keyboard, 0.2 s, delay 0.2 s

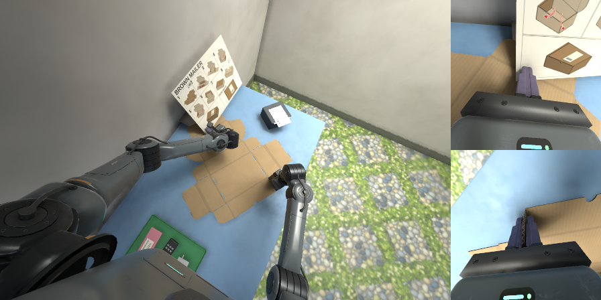R 247 843 144, -6 100 -4, -85 -7 -52, 10. L -92 826 433, -57 61 55, 68 -3 73, 0. Base. Camera 1662, 0 93 36, 100 0 0

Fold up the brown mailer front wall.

R> w1 x10
